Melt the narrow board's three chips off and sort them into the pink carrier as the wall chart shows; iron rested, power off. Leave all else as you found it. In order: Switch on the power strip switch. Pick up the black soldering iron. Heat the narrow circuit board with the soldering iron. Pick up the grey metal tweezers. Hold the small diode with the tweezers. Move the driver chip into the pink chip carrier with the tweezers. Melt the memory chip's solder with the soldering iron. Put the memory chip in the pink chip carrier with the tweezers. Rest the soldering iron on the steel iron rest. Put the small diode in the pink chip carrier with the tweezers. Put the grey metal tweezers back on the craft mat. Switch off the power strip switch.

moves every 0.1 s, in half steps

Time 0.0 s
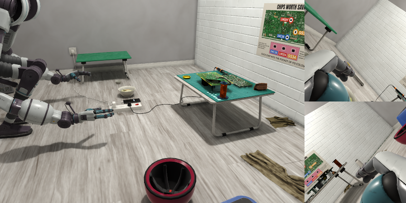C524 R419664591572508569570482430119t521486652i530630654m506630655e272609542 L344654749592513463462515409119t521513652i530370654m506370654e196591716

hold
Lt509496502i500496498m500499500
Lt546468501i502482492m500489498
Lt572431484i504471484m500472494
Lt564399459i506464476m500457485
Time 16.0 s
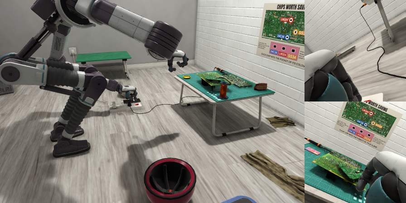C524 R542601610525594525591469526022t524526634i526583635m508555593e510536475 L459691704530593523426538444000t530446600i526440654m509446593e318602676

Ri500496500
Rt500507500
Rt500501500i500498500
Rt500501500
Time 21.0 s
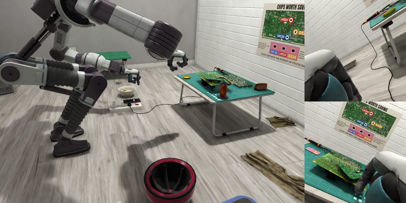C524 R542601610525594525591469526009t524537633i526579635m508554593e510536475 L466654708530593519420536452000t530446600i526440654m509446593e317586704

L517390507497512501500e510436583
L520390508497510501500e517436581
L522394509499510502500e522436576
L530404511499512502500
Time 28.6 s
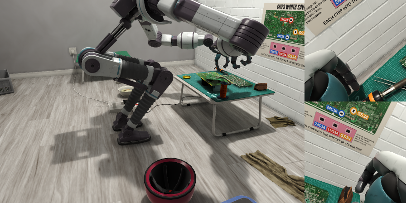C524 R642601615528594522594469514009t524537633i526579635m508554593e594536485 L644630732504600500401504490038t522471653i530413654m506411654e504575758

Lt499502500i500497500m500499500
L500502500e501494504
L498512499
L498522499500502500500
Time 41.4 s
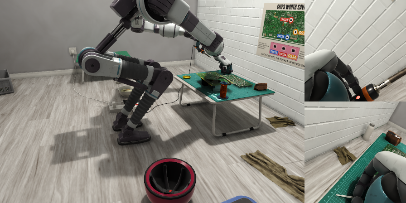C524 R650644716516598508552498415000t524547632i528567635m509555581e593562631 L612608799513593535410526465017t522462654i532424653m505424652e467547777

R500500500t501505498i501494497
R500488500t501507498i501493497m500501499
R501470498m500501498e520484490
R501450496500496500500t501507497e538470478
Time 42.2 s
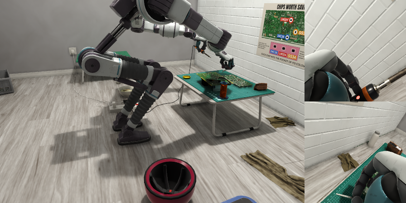C524 R651633712515598509563498422000t524548633i529566636m509556579e604557619 L612608799513593534410526465017t522462654i532424653m505424652e467547777

R506498462499462502500
R506498462500460500500
R506498462500460500500e541488416
R508498463501462503500e535492417
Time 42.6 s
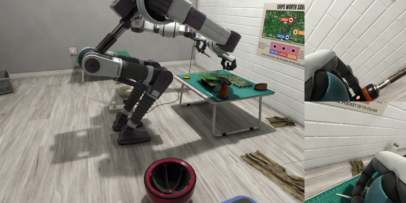C524 R652632705512598513582497443000t524548633i529566636m509556579e612557601 L612608799513593534410526465017t522462654i532424653m505424652e467547777

R508498463501462503500e526498418
R505500464501460503500e522496417
R505498464500460500500e523486419
R508498463500462500500e523482421
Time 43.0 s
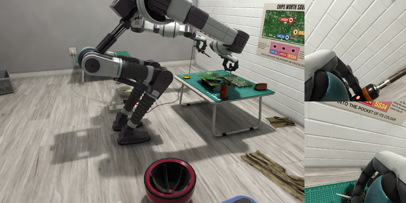C524 R653632697507599515595498468000t524548633i529566636m509556579e617555585 L612608799513593534410526465017t522462654i532424653m505424652e467547777

R506498462502462501500e520480422
R508498463501462503500e518478422
R507498464501460503500e515476425
R507498464501460503500e513476426
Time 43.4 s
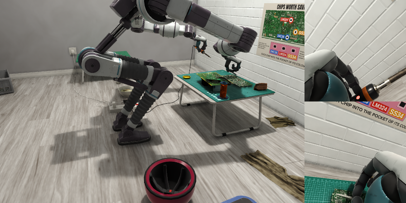C524 R654632690503599516600498496000t524548633i529566636m509556579e621551569 L612608799513593534410526465017t522462654i532424653m505424652e467547777

R505498464502460501500e510474428
R508498463502462501500e509472432
R508498463502462501500e508472435
R508498463501462503500e507470439
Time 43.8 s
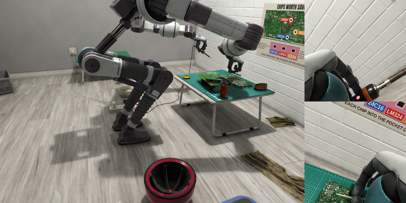C524 R655631682498599517597498524000t524548633i529566636m509556579e623545556 L612608799513593534410526465017t522462654i532424653m505424652e467547777

R507498464501460503500e505470443
R509496465502460501500e504466447
R507498464502460501500
R509496465501462503500
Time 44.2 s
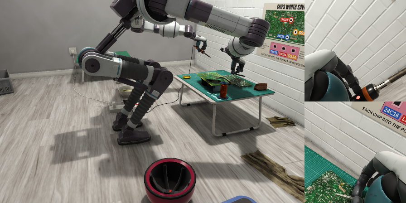C524 R656631675494599515586498550000t524548633i529566636m509556579e624538545 L612608799513593535410526465017t522462654i532424653m505424652e467547777

R509498465499462502500
R509498465499462502500e510446476
R507500464501460503500e512438483
R507498464501460503500e514430494
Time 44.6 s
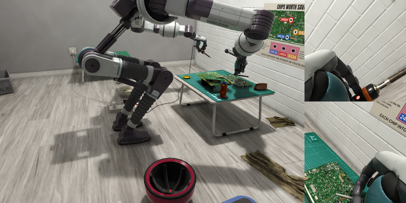C524 R656631668489599512569498572000t524548633i529566636m509556579e626528539 L612608799513593535410526465017t522462654i532424653m505424652e467547777

R509498465501462503500e517420505
R510496469499468502500e517422518
R510496474499472502500e513440519
R508498475499474502500e505472506
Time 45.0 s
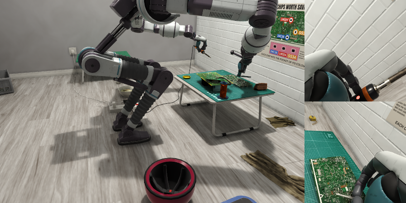C524 R657631661486599510549498587000t524548633i529566636m509556579e628515540 L612608799513593535410526465017t522462654i532424653m505424652e467547777

R507500477500474500500e495512484
R505498478500472500500e484548464
R503498476499470502500e478568457
R505498470499466502500
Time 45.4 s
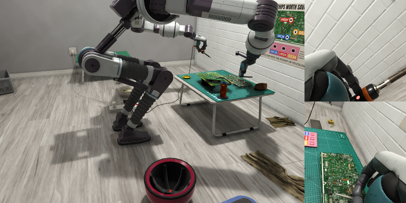C524 R658630656484599506531499595000t524548633i529566636m509556579e626522535 L612608799513593534410526465017t522462654i532424653m505424652e467547777

R506502468502464501500
R505510472502468501500
R503522478500476500500
R504530489
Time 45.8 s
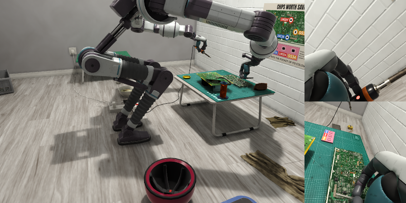C524 R659632650483599504510498600000t524548633i529566636m509556579e622532531 L612608799513593535410526465017t522462654i532424653m505424652e467547777

R501532496t502507497i500491495m500500499
R500530500e501514511
R500524500500498500500
R500512500
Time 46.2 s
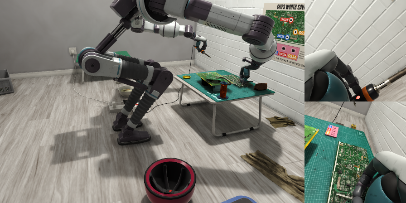C524 R659639649483598503507498600000t524548634i527566636m509556578e622536533 L612608799513593535410526465017t522462654i532424653m505424652e467547777

hold
hold
hold
R500502500
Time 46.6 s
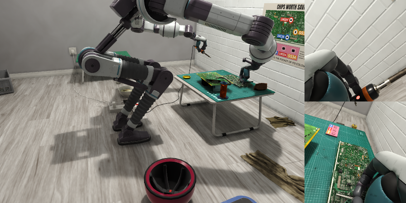C524 R659639649483598503507498600000t524548634i527566636m509556578e622536533 L612608799513593535410526465017t522462654i532424653m505424652e467547777

R500504500
R500508500
R500500500
hold
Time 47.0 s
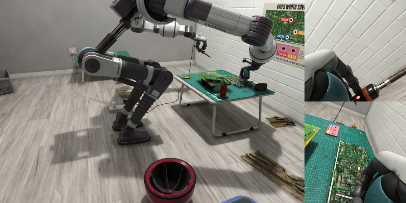C524 R659639649483599503507498600000t524548634i527566636m509556578e622536533 L612608799513593535410526465017t522462654i532424653m505424652e467547777

hold
hold
hold
hold
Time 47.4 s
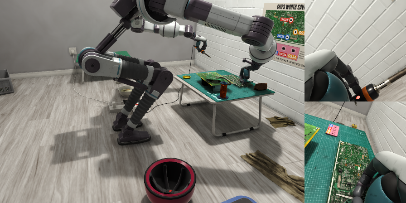C524 R659639649483599503507498600000t524547634i527566636m509556578e622536533 L612608799513593535410526465017t522462654i532424653m505424652e467547777

Ri502492495
Rt502504498i501496497
Rt500499500i499500500
Ri500501500
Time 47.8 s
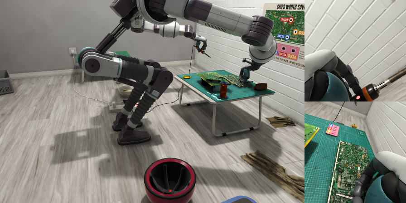C524 R659639649483599503507498600000t524547633i528566636m509556578e622536533 L612608799513593535410526465017t522462654i532424653m505424652e467547777

Rt500499500i500501500
Rt500499500i500502500
Rt500498500i500502500
Rt500494500i499506500m500500502
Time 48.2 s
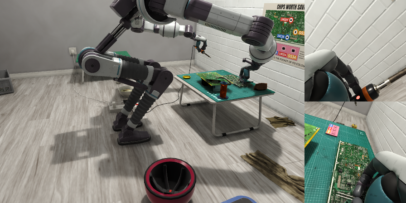C524 R659639649483599503507498600000t524546634i527568636m509556578e622536533 L612608799513593535410526465017t522462654i532424653m505424652e467547777

Rt500489501i498511499m500499507
Rt500490500m500498509
Rt500496499i499505499m500498509
Rt500501499i500501500m500500507
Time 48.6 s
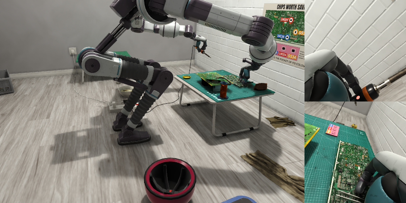C524 R659639649483599503507498600010t524536634i526579635m509554587e622536533 L612608799513593535410526465017t522462654i532424653m505424652e467547777

Rm500500505
hold
Rm500500502
hold
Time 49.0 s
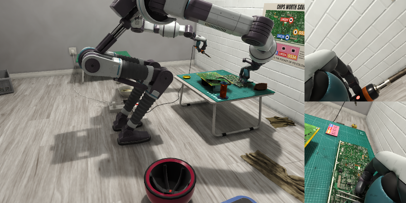C524 R659639649483599503507498600008t524538633i526579635m509554592e622536533 L612608799513593535410526465017t522462654i532424653m505424652e467547777

hold
R513500500499500504500
R523500501500498506500
R529500501501496509500
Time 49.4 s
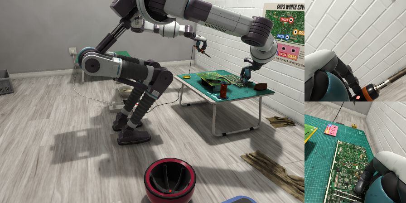C524 R661639649481598503507499600008t524538633i526579635m509554593e622538535 L612608799513593535410526465017t522462654i532424653m505424652e467547777

R532500499501496509500
R534498500501496509500
R533500502501496511500
R534502500501496511500
